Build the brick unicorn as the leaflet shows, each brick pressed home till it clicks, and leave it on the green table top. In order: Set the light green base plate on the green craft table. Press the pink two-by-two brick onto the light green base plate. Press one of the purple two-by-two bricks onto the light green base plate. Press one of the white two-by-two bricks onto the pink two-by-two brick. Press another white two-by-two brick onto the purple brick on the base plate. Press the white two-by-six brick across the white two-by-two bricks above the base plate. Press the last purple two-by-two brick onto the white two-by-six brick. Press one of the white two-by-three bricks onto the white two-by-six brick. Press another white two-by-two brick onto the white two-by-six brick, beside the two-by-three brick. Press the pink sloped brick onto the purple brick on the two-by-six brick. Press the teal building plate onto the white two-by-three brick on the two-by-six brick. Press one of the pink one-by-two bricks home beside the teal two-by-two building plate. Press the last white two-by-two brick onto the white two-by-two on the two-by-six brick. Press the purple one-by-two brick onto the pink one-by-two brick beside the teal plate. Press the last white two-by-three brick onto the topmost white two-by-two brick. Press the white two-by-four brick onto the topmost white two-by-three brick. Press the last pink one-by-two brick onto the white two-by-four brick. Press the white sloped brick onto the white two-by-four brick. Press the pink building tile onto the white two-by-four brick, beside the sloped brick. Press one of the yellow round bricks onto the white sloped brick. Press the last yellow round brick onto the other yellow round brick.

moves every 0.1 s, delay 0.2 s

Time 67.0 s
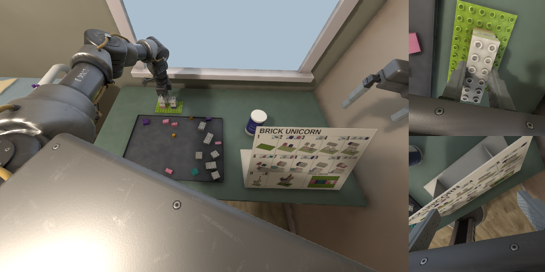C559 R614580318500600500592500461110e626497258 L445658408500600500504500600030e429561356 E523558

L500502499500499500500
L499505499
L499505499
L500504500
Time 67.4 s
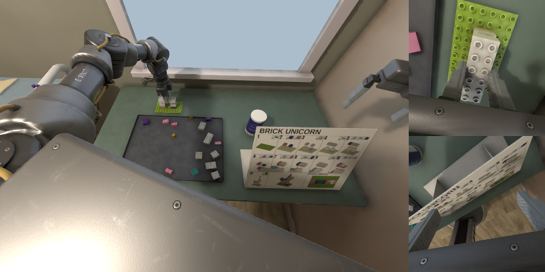C559 R614580318500600500592500461110e626497258 L446658408500600500504500600030e428561355 E523558

L499502500
hold
L500501499
L502501499
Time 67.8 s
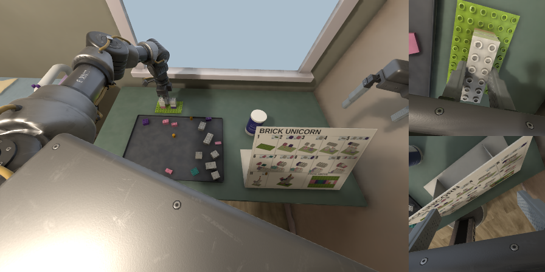C559 R614580318500600500592500461110e626497258 L445660408500600500503500600030e429562355 E523558

L502500500
L501500502
L499500502
L498500500
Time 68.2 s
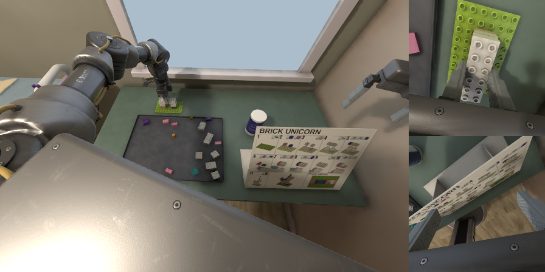C559 R614580318500600500592500461110e626497258 L446660408500600500503500600030e429562355 E523558

L499500498
L501501498
L501503499
L501506500
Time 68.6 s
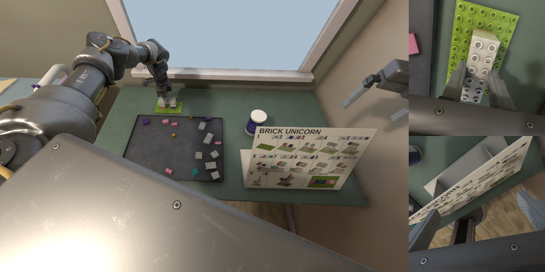C559 R614580318500600500592500461110e626497258 L445660408500600500503500600030e429562355 E523558

L500509501
L500512501
hold
hold
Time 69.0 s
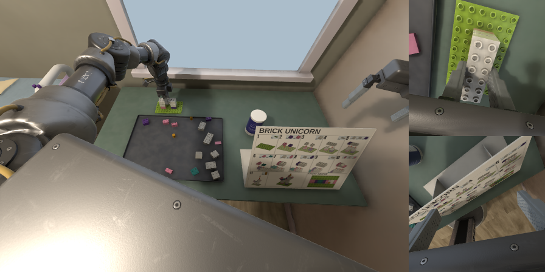C559 R613580318500600501592500461110e626497258 L445661409500600501503499600030e429563356 E523558

L500507500
L500504500
L500503500
hold
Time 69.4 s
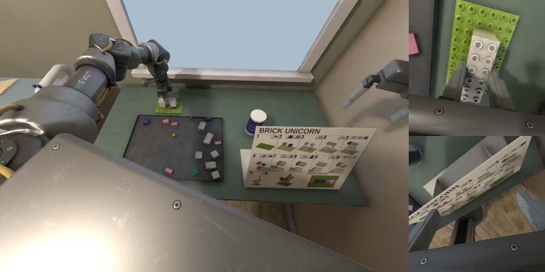C559 R613580318500600501592500461110e626497258 L445660409500600501503499600030e430563356 E523558

hold
L500505500
L500508500
L500513501
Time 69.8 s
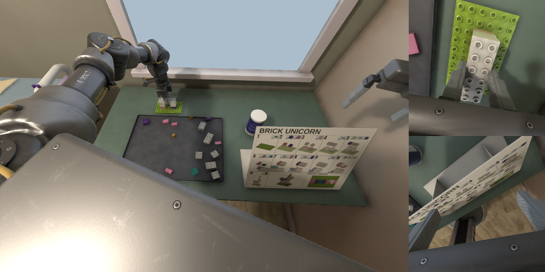C559 R614580318500600500592500461110e626497258 L445660409500600500503500600030e429563356 E523558

L500516501
L500517501
L500514501
L500508500
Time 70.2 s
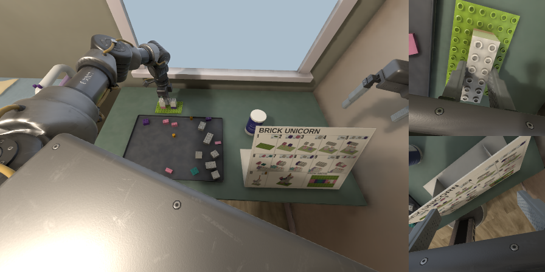C559 R613580318500600501592501461110e626497259 L445661410500600501503499600030e430564357 E523558

L500502500
L500501500
hold
hold
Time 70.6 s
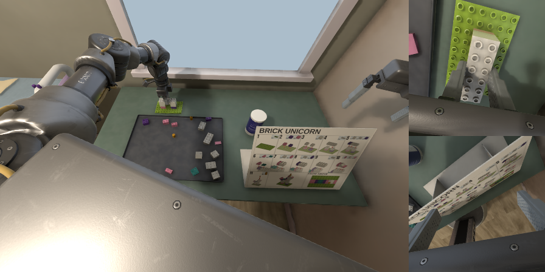C559 R614580318500600500592500461110e626497258 L445661408499600501503499600030e430563355 E523558

hold
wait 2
L500501500500499499517
hold
hold
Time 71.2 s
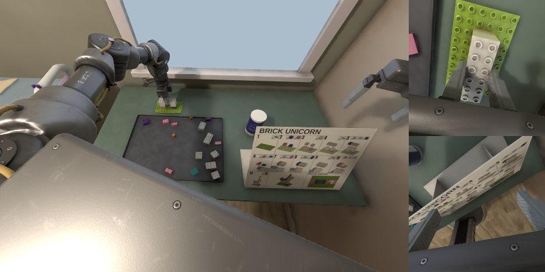C559 R614580318500600500592500461110e626497258 L445661408499600500503500600030e429563355 E523558

L501501500500500500500
hold
hold
L500495500
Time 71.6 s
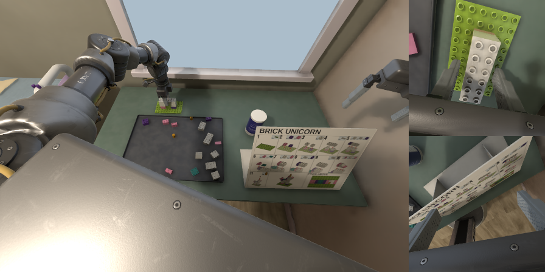C559 R614580318500600500592500461110e626497257 L445661408500600500503500600047e429564355 E523558

L500489500
L496482496500499500500
L490477489500498500500
L479481478500494500500e455478492
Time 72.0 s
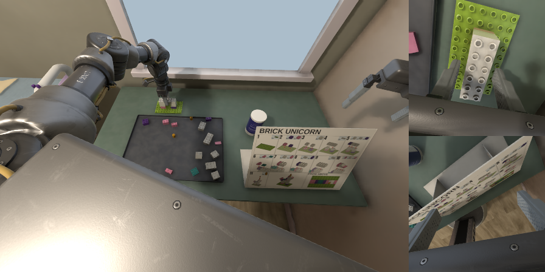C559 R614580318500600500592500461110e626497257 L446660408500600500503500600047e429562355 E523558

L467492465499489500500
L457504454499485499500
L452510449499483499500
L454513451500484500500
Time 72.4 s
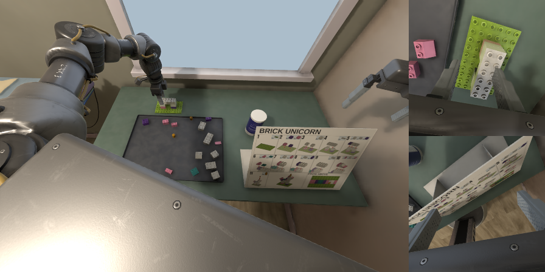C559 R613580318500600500592500461110e626497258 L439653401499600501495499600047e413555353 E523558

L460515457500486500500
L471517468500490500500
L485517483
L495514494
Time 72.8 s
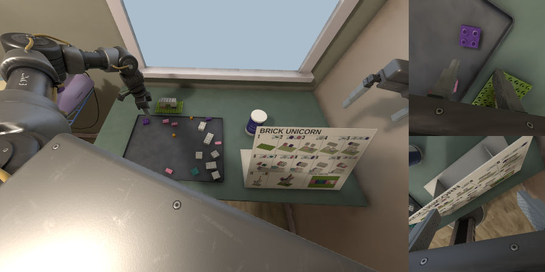C559 R614579318500600500592500461110e626497258 L421658382500600501474499597047e390557341 E523558

hold
hold
hold
hold
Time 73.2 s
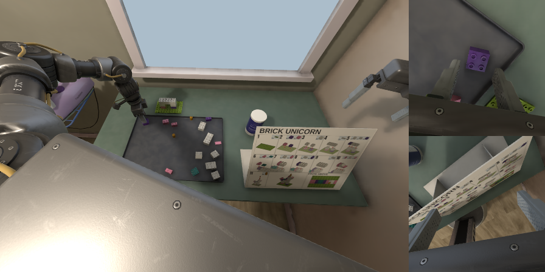C559 R614580318500600500592500461110e626497257 L417663378500600500470500595047e385559338 E523558

L501504500
L501508500500501500500
L502515500e506505503
L501519500e508507505
